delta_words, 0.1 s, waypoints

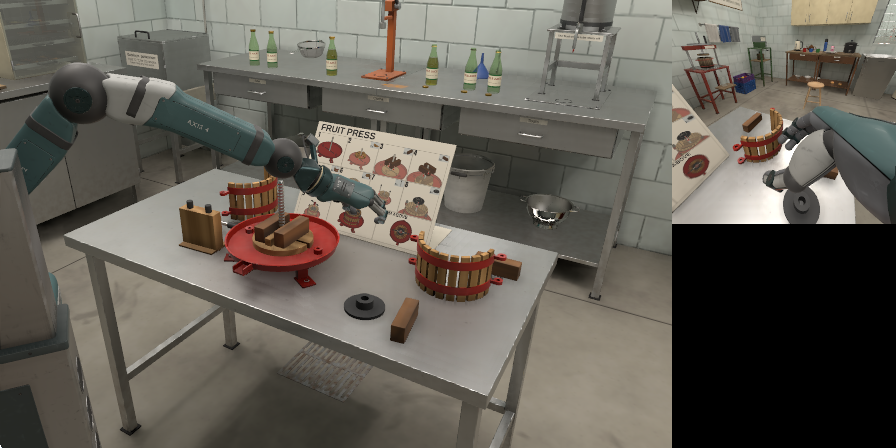R 66 504 1085, 28 77 58, 90 0 -43, 46, tips 15 16 124, 21 78 126, 4 77 125. Base. Camera 716, 0 44 90, 100 -1 0

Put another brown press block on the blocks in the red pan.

R away 1 tipaway 0 open 1t500500500i500500499m500501500 B412499514
